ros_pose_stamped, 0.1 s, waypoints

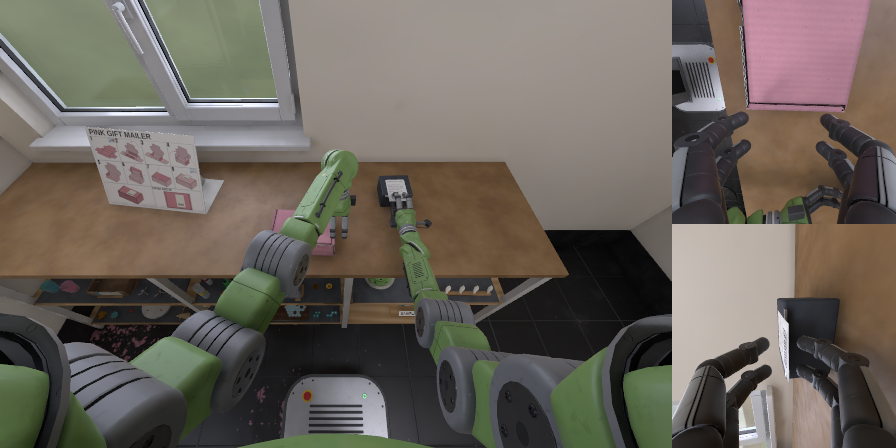R 747 -238 880, 99 3 -13, -13 -1 -99, 30, tips 18 -23 146, 18 23 146, -18 23 147, -18 -23 147. L 606 -11 924, 0 0 -100, 100 -3 0, 80, tips 19 48 147, 18 -48 147, -18 -48 147, -18 48 147. Base. Head 0 54. Camera 108 -1 1621, 58 0 -81, 0 -100 0
right_pose: {position: {x: 0.7469, y: -0.2383, z: 0.8801}, orientation: {x: -0.542, y: 0.523, z: -0.458, w: 0.472}}
right_gripper: {position: 0.0299}
right_thumb: {thumb_x: 0.0182, thumb_y: -0.0233, thumb_z: 0.1463}
right_index: {index_x: 0.0184, index_y: 0.0226, index_z: 0.1465}
right_middle: {middle_x: -0.0184, middle_y: 0.0229, middle_z: 0.1465}
right_ring: {ring_x: -0.0184, ring_y: -0.0231, ring_z: 0.1468}
left_pose: {position: {x: 0.6059, y: -0.0106, z: 0.9245}, orientation: {x: 0.718, y: 0.696, z: -0.002, w: 0.001}}
left_gripper: {position: 0.0796}
left_thumb: {thumb_x: 0.0185, thumb_y: 0.0479, thumb_z: 0.1467}
left_index: {index_x: 0.0184, index_y: -0.0477, index_z: 0.1465}
left_middle: {middle_x: -0.0184, middle_y: -0.0478, middle_z: 0.1466}
left_ring: {ring_x: -0.0184, ring_y: 0.0475, ring_z: 0.1470}
base: {forward: 0.0000, left: 0.0000, turn_left: 0.000}
head: {pan: 0.001, tilt: 0.949}

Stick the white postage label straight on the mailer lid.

right_pose: {position: {x: 0.7539, y: -0.2387, z: 0.8792}, orientation: {x: -0.544, y: 0.525, z: -0.456, w: 0.469}}
right_gripper: {position: 0.0297}
right_thumb: {thumb_x: 0.0182, thumb_y: -0.0228, thumb_z: 0.1465}
right_index: {index_x: 0.0184, index_y: 0.0233, index_z: 0.1466}
right_middle: {middle_x: -0.0184, middle_y: 0.0233, middle_z: 0.1464}
left_pose: {position: {x: 0.6052, y: -0.0107, z: 0.9245}, orientation: {x: 0.718, y: 0.696, z: -0.002, w: 0.001}}
left_gripper: {position: 0.0789}
left_index: {index_x: 0.0184, index_y: -0.0477, index_z: 0.1464}
left_middle: {middle_x: -0.0184, middle_y: -0.0482, middle_z: 0.1466}
left_ring: {ring_x: -0.0184, ring_y: 0.0481, ring_z: 0.1465}
base: {forward: -0.0001, left: -0.0003, turn_left: 0.000}
head: {pan: 0.011, tilt: 0.949}
